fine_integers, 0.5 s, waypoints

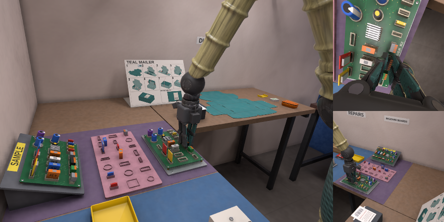R 542 -347 47, 0 0 -100, -91 -42 0, 14. Base. Camera 650 370 448, -3 -93 -37, -100 1 6
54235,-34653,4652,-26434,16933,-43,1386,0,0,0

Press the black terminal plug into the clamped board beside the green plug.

54235,-34653,3252,-26430,16921,-66,4,1,0,0
